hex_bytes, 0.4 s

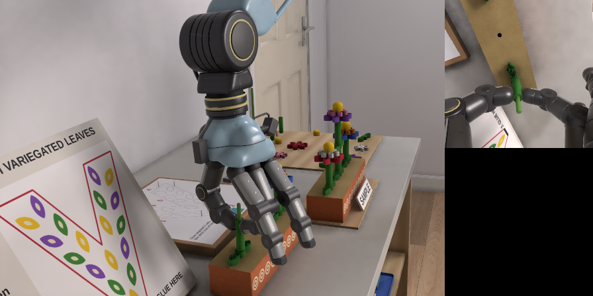R 3 345 714, 5 100 -4, 68 -6 -73, 8, tips 0 -19 158, 30 100 174, 0 13 160, -30 100 173. Camera 442, -2 29 96, 100 7 0

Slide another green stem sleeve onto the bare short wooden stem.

7FB800815800800800F218007D380C800800800800845819800800800
